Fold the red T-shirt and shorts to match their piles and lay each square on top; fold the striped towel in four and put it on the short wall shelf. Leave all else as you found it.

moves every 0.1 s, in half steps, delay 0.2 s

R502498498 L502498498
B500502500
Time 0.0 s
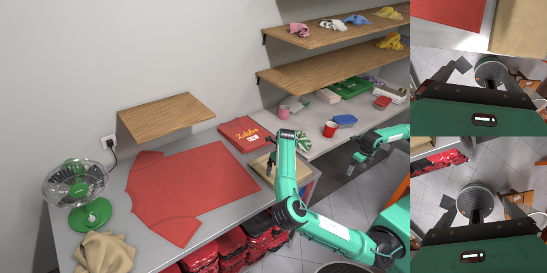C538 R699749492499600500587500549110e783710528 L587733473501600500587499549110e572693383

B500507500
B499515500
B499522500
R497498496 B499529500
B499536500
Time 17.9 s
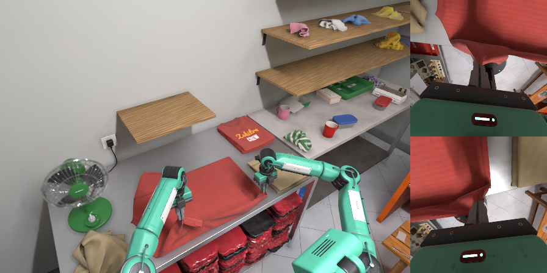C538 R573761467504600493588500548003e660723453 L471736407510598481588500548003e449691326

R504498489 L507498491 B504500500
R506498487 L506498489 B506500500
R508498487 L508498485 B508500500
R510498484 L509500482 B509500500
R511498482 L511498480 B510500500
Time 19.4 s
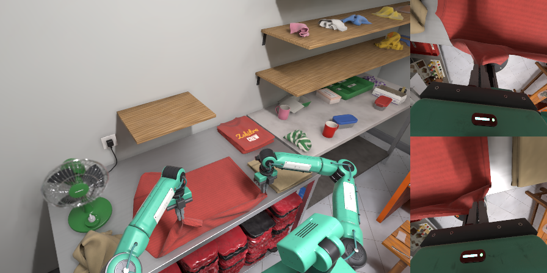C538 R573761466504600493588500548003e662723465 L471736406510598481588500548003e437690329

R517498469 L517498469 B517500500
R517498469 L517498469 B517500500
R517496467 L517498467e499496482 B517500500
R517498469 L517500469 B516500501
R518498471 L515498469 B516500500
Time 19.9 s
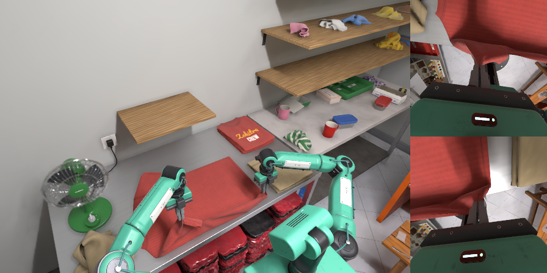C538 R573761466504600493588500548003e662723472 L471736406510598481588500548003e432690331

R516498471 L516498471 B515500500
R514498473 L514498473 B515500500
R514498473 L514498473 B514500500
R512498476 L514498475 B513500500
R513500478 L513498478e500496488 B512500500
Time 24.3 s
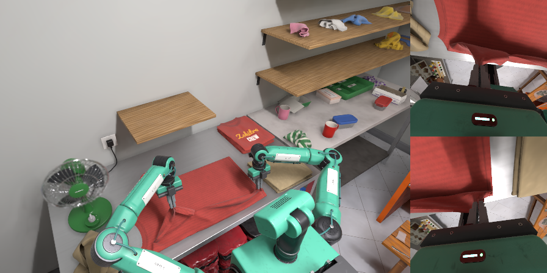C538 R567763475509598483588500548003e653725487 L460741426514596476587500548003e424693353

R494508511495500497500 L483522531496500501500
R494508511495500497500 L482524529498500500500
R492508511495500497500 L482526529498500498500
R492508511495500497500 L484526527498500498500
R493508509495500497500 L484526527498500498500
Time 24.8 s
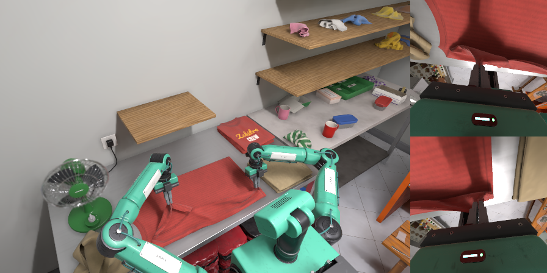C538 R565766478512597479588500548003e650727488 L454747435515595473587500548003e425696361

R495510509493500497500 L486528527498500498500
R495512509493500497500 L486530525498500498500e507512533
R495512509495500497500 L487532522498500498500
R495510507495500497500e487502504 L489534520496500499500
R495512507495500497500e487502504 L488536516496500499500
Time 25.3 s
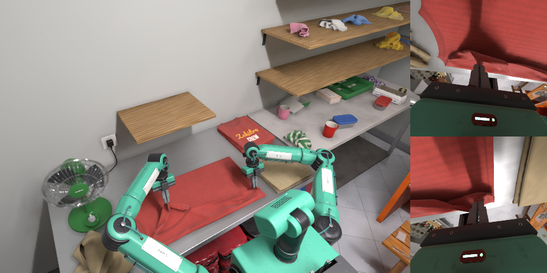C538 R563769481514595474588500548003e648728489 L450755442517594470588500548003e426699367

R497514505493500497500e487504504 L490538514498500498500
R497514505493500497500e487508504 L492540513498500498500
R498514502495500497500 L494540511498500498500
R498514502495500497500 L495540509498500498500
R498514502493500497500e488500504 L497542507496500499500
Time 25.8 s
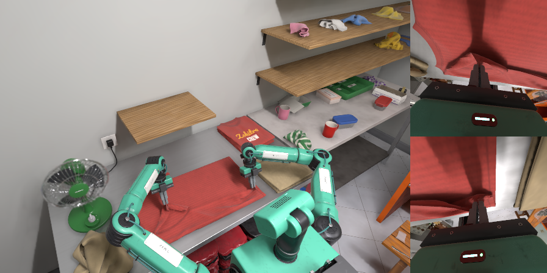C538 R562772483517593468588500548003e645729490 L447765447518592467588500548003e426704374

R500514500493500497500e490490502 L497542505496500499500
R500514500495500497500e490490502 L499540504498500498500
L500524500
L500506498
L499498496500500500500
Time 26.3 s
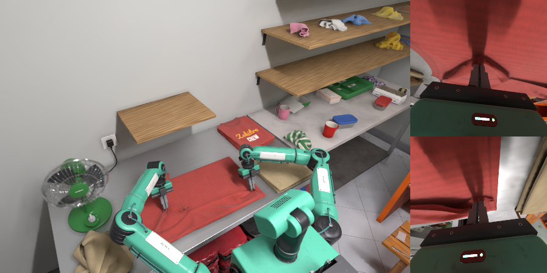C538 R562777484520591463588500548003e643729491 L446777450520591463588500548003e426710379

L500498498
hold
hold
L502498498
R500500502498500498500 L500498500498500498500
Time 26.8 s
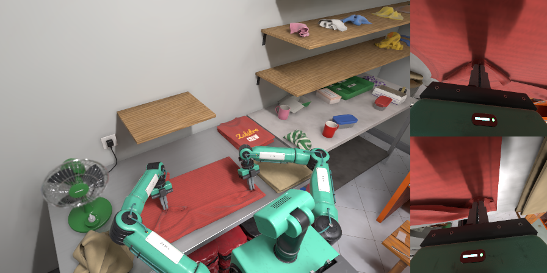C538 R562777484520591463588500548003e643729491 L446778450520591463588500548003e426710379

R497500509493500497500 L499500504491500495500
R494500515491500495500 L497502507487500492500
R495500517493500495500e478494504 L497502507487500492500
R497498517493500495500e480484501 L497500507487500494500
R496496515493500497500e480484501 L497498505487500494500
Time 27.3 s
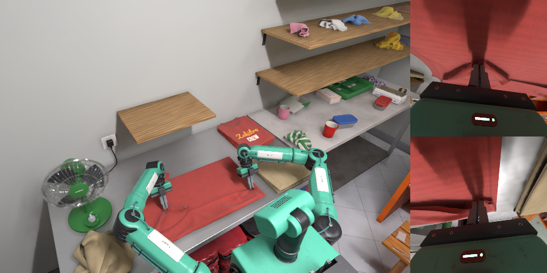C538 R561777488523588458588500548003e639729491 L445778451525586456588500548003e428713384

R497498517493498497500e474492504 L495498507487500494500
R497500517493500495500e474492504 L495500507487500494500
R496500513493500495500e476490502 L497502505491500493500
Re486494500 L500500500495500497500
hold
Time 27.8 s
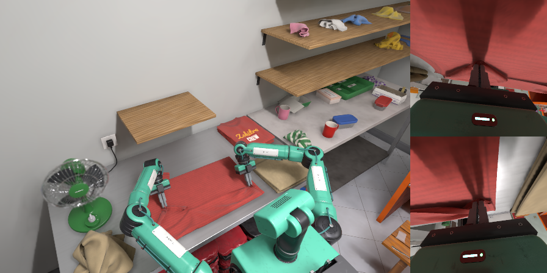C538 R559777492526584452588500548003e634725492 L444778453530579447588500548003e432717391

hold
hold
hold
hold
R500500498
hold
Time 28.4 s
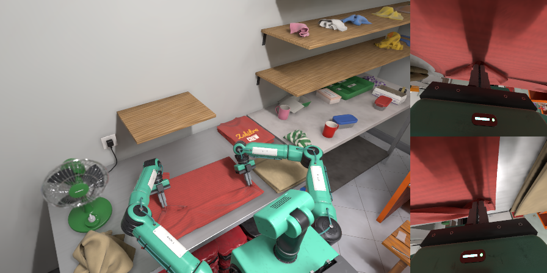C538 R559777492526584452587500548003e634725492 L444778453530579446588500548003e432717392

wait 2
R503492493 L501488496
R506488489e504486497 L503478493
R508484485e505476495 L504474489
R509484480e505478495 L506476487
R509488478e506490497 L508480487
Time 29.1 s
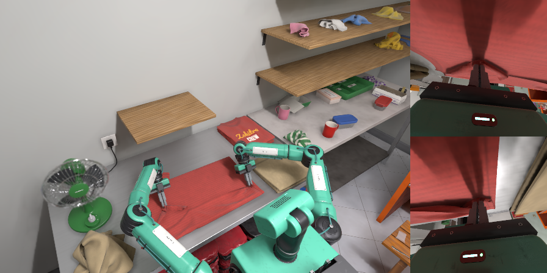C538 R560776490526584452587500549003e635722491 L444775452530579446588500548003e431715390

R511490478e512494496 L510484484
R511494478 L511490482
R510496476 L511494480
R510498476 L511496478e494492489
R510500476 L512498476e494492487
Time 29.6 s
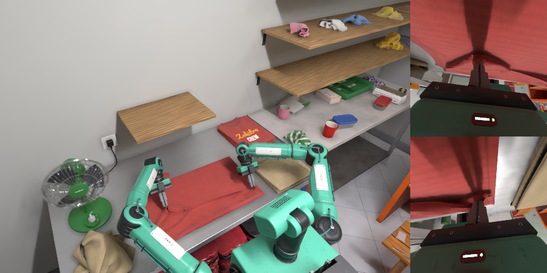C538 R563774485527584452587500548003e639720490 L447772448530579446588500548003e429713386

R511502478 L512498476e494494489
R511502478 L511500478
L508498487
hold
hold
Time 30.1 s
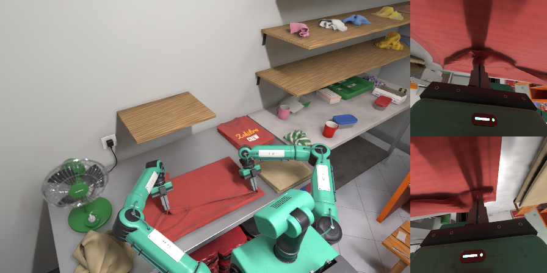C538 R565775480527584452587500548003e642720489 L449772443530579446588500548003e428711382

R502498498
R502496498 L501496496
R501488496507500503500 L506484487507500503500
R503480495511500506500 L513470478511500506500
R505476491513500508500 L516464471513500506500
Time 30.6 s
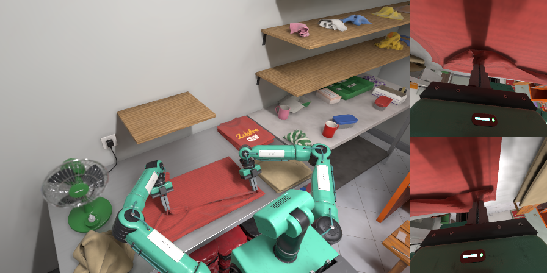C538 R565774480526584453587500548003e642720489 L450771443530579446588500548003e427711382

R505480491513500508500 L516464471513500506500
R503482493511500506500 L516466471511500506500
R503482493511500506500 L516466471511500506500
R505482491511500506500 L516466471511500506500e496476464
R504482489511500504500 L516466471511500504500e498476466
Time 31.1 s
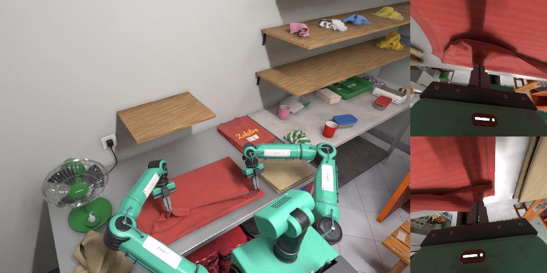C538 R566769478520591464588500548003e648717487 L454762435524587457588500548003e424703368

R507484491511500504500 L518466471511500504500
R505486491509500507500 L518466471509500507500
R505486491509500507500 L516464471509500507500
R507488491509500505500 L516464471509500505500
R507488491509500505500e511488492 L516464471509500505500
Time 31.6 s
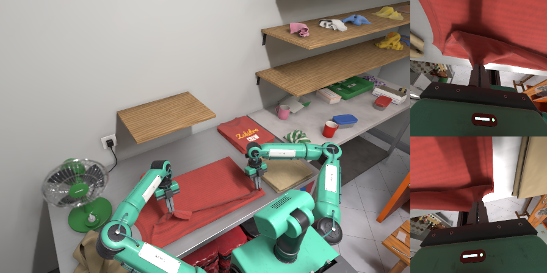C538 R567765476515595472588500548003e651715485 L458754429519592465588500548003e423699360

R506488489509500505500 L518464473509500505500
R506486489509500505500 L518464473509500503500
R506488489509500505500 L516466471509500503500e501486469
R506488489509500505500 L516466471509500505500
R508490487509500505500 L517466469509500505500
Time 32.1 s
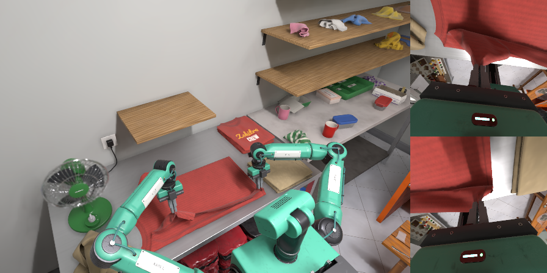C538 R569762474510598481588500548003e656712483 L463744421515595474588500548003e423694348

R508490487511500504500 L519468469509500505500
R508492487511500506500 L519472467509500507500
R509494482511498506500 L521480464511500506500
R513496480513500506500 L522488462513500506500e502494461
R515502477513500506500 L522500462511500506500
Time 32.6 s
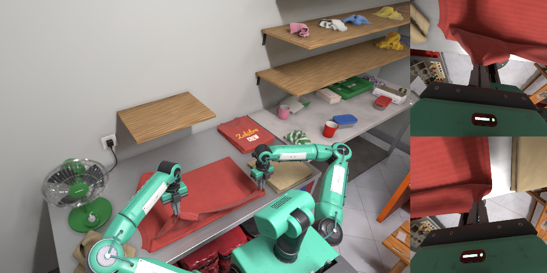C538 R570760471506599489588500548003e659711481 L467737413510598482588500548003e423692341

R516508473511500508500 L522510462511500506500
R516514473511500506500 L521520466511500506500
R514516473511500506500 L521524466511500506500
R514518473511500506500 L519526467511500506500
R516518473511500506500 L519526467511500504500
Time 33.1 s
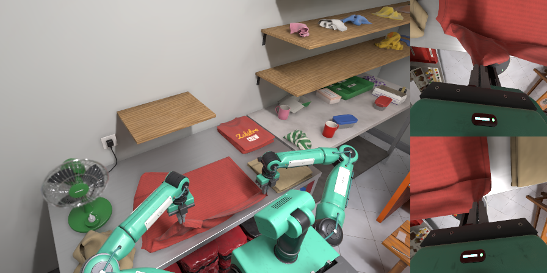C538 R574763464499600502588500548003e666713478 L473740403503600494588500548003e422694329

R516518475509500505500e517502491 L519526467509500503500e497510472
R514516475507500503500 L519526467504500501500
R514514475507500503500 L521526466
R514514475507500503500 L519528467
R511512480505498503500 L519530467
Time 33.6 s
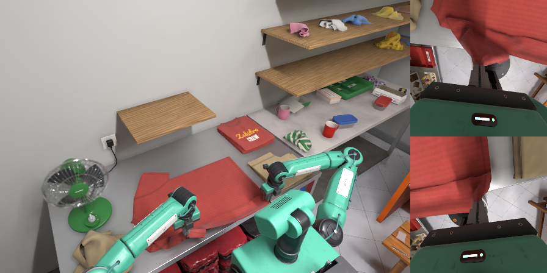C538 R578768457495599510588500548003e671714476 L478748394500600500588500548003e421697323

R506506489 L517528467
L511516478
L505504491
hold
hold
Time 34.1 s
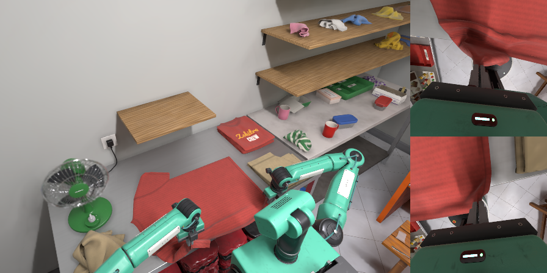C538 R579770455493599512587500549003e672715475 L482753388500600500588500548003e419700320

hold
hold
R497496505498500498500 L494490511498500500500
R492494513495500497500 L487480522496500499500
R491494518493502495500 L484476527495500497500e505488517
R490494516491500495500 L484478527495500497500e505486515
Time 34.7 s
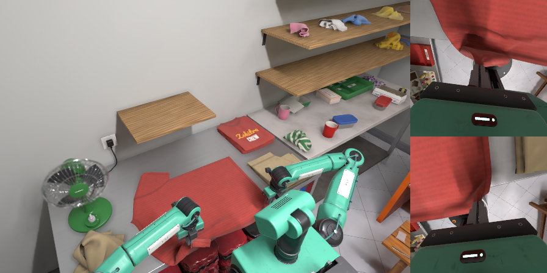C538 R579769456494599510587500549003e671715476 L480751391501600498588500548003e420699322

R490492516491500495500 L486478525493500497500e505486519
R490492516493500495500 L486478525493500497500
R490494516493500495500 L484478527493500497500
R490494516491500495500 L484478527493498497500
R490494516489500494500 L484480527491498495500
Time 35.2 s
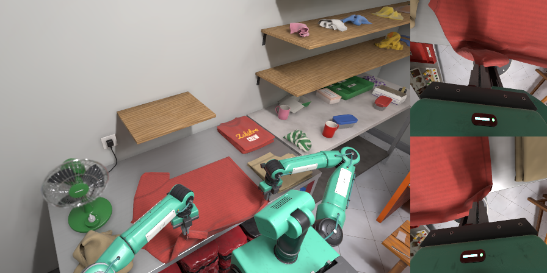C538 R576768461499600503587500548003e668714477 L476746398504600493588500548003e421697326

R491494518487500492500e479492509 L484484529491500495500
R489496518487500492500 L482490529491500495500
R489498518485500492500 L482496529489500494500e504492534
R489498518484500490500 L482498529489500494500e504492536
R491498518482500491500 L482500529489500494500e504496538
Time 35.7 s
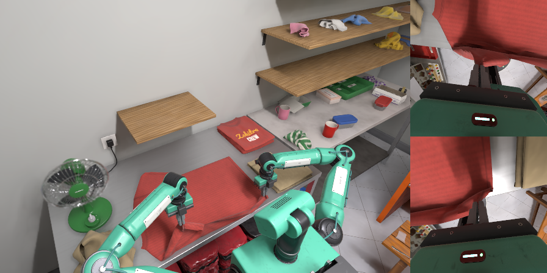C538 R573767466505599491588500548003e663713480 L471742406509598484587500549003e421695333

R492500513484500490500 L482502529489500494500
R494502511487500492500 L484504529489500494500
R495502509489500494500 L486510527491500495500
R495504507491500495500 L486518525491500495500
R497506507493500495500 L485522523493500497500
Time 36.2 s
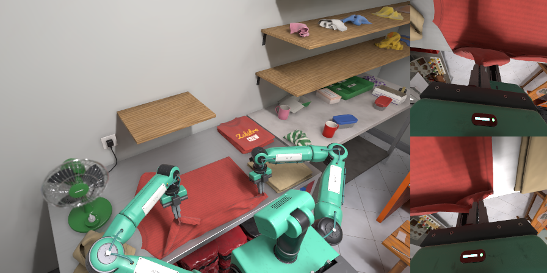C538 R570767470514596475588500548003e656714483 L466744415515595473587500549003e422694344

R497506505493500495500 L485524523493500497500
R497506505493500497500 L487524522493500497500e503506532
R497506505493500497500 L487524522493500497500e503506532
R499506504493500497500 L487526522495500497500e501510532
R499506504495500497500 L487526522495500497500e501512532
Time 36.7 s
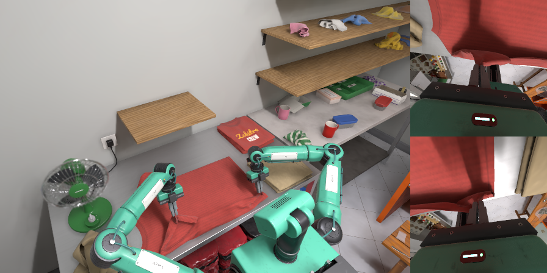C538 R569769472517593469588500548003e653716485 L462750421518592466587501549003e422696352

R499506504495500495500 L487526520493500497500e502514534
R499506504493500495500 L487524520493500497500e504514534
R497506505493500497500 L487526522493500497500e504514534
R497506505493500497500 L487524522493500495500e504516536
R497506505493500497500 L487524522493500495500
